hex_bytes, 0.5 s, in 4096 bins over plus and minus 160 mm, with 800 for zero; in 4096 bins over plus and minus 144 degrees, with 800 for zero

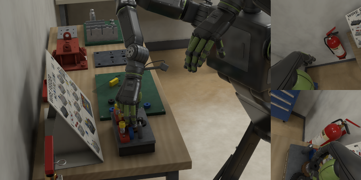R -39 800 1284, -1 100 1, -32 0 -95, 17, tips 15 31 123, 23 63 125, 6 64 125, -10 43 56, -22 42 51. L 169 487 1066, 0 100 0, 85 0 53, 96, tips 15 12 123, 21 -106 124, 4 -106 125, -13 -107 122, -28 -104 102. Base. Camera 1766, -2 47 88, 100 4 0

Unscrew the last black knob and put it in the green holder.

8068158008098039F5BE57F26C785981789B81A8008B383B800800800800800800800800800800800800000800800800800800800800800800800800800800800800800800800
